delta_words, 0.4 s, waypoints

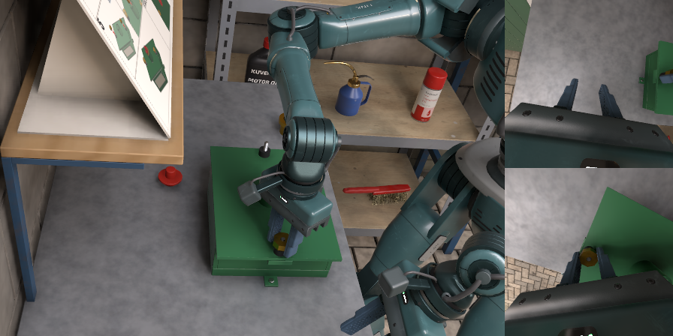R 146 704 646, -1 100 -1, -65 0 76, 29. L 227 666 443, -53 85 -1, -2 0 100, 40. Base. Camera 819, 9 65 75, 99 -14 0

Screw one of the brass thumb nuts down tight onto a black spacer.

R right 0 cw 37 close 5
